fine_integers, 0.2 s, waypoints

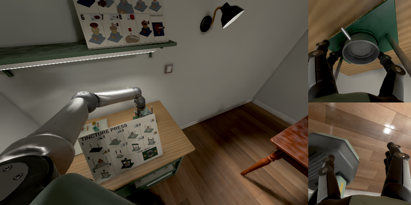R 66 -350 461, 9 -12 -99, -43 -90 7, 126, tips 0 -75 145, 23 74 147, 0 74 147, -23 74 147. L 666 317 903, 26 2 -97, -9 100 0, 83, tips 0 54 145, 23 -78 145, 0 -46 147, -23 -78 145. Base. Head 20 41. Camera 133 30 1583, 71 26 -65, 35 -94 0
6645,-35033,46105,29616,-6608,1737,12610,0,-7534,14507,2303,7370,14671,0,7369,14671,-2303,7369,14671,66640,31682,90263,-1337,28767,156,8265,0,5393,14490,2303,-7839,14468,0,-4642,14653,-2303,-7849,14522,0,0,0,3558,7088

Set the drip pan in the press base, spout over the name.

6648,-35035,46105,29610,-6605,1744,12610,0,-7528,14510,2303,7360,14675,0,7360,14675,-2303,7360,14675,66623,31687,89834,-1334,28763,163,6751,0,3869,14500,2303,-7847,14462,0,-2433,14380,-2303,-7843,14527,5,16,-3,3558,7088
